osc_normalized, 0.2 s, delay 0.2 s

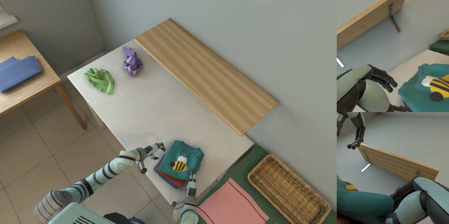R 531 -62 87, 76 41 -50, 49 14 86, 12, tips 13 22 105, 18 47 106, 4 45 106. L 506 123 150, 28 -31 -91, -95 4 -31, 40, tips 12 -13 105, 18 -66 105, 4 -65 105. Base. Camera 187 -161 1276, 41 30 -86, 59 -80 0

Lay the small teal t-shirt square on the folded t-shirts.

[0.000, 0.000, 0.000, 0.000, 0.000, 0.000, 1.00, 0.000, 0.012, 0.000, 0.001, -0.007, -0.003, 0.000, 0.000, 0.000, 0.000, 0.000, 0.000, 0.000, 0.000, 0.000, 0.01, 0.000, 0.000, 0.000, 0.000, 0.000, 0.000, 0.000, 0.000, 0.000, 0.000, 0.000, 0.000]
